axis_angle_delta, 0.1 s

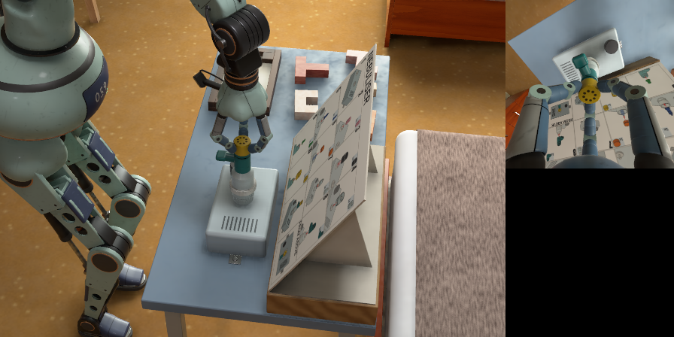R 453 -254 212, 0 1 -100, 78 63 0, 25, tips 0 -22 144, 18 10 144, -17 10 144. Base. Camera 690 -1358 1237, -14 71 -69, 98 18 -1

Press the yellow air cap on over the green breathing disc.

position: 0.0 0.0 -0.7; rotation: -0.04 0.04 -1.00 8.5; gripper: 1.0; thumb: 0.0 2.8 -1.7; index: -3.4 -2.1 -2.9; middle: 3.2 -2.0 -2.5
